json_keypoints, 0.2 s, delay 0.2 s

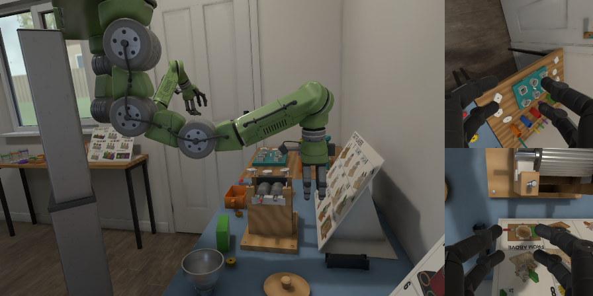R 471 -400 167, 6 7 -100, 66 74 10, 39, tips 19 -27 147, 18 27 146, -18 26 146, -18 -27 147. L 511 428 365, 52 28 -81, 72 37 59, 51, tips 19 34 146, 18 -33 147, -18 -34 146, -18 34 146. Base. Camera -75 -926 466, 45 87 -21, 88 -47 -8
{"right": {"points": [463.8, -409.3, 286.9, 451.8, -422.1, 164.6, 490.5, -378.6, 170.3], "thumb": [18.6, -27.4, 146.7], "index": [18.4, 27.2, 146.4], "middle": [-18.4, 26.5, 146.3], "ring": [-18.4, -27.0, 146.5]}, "left": {"points": [448.7, 394.7, 461.5, 536.7, 441.8, 385.9, 485.5, 415.2, 343.6], "thumb": [18.8, 34.0, 146.2], "index": [18.4, -33.5, 146.5], "middle": [-18.4, -33.7, 146.4], "ring": [-18.4, 34.5, 146.0]}, "base": [0.0, 0.0, 0.000]}

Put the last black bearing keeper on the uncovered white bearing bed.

{"right": {"points": [463.4, -409.4, 245.9, 451.3, -422.2, 123.7, 490.1, -378.6, 129.3], "thumb": [18.7, -27.4, 146.7], "index": [18.4, 26.4, 146.3], "middle": [-18.4, 25.7, 146.2], "ring": [-18.4, -26.3, 146.4]}, "left": {"points": [448.4, 394.1, 421.3, 536.4, 441.3, 345.8, 485.2, 414.7, 303.4], "thumb": [18.8, 34.2, 146.2], "index": [18.4, -33.5, 146.6], "middle": [-18.4, -34.0, 146.4], "ring": [-18.4, 35.5, 146.1]}, "base": [0.1, 0.0, 0.000]}
